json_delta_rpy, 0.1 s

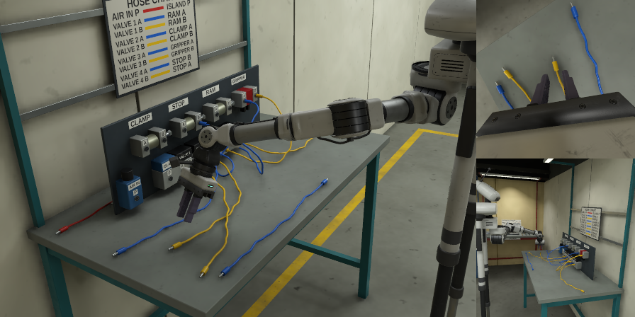R 730 521 87, 16 47 -87, 95 -31 0, 26. Base. Camera -63 1389 769, 52 -75 -41, -83 -56 -4

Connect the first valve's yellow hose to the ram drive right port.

{"arm": {"position": {"x": -14.9, "y": 12.0, "z": -3.9}, "rotation": {"roll": 0.0, "pitch": 0.0, "yaw": 4.2}}}
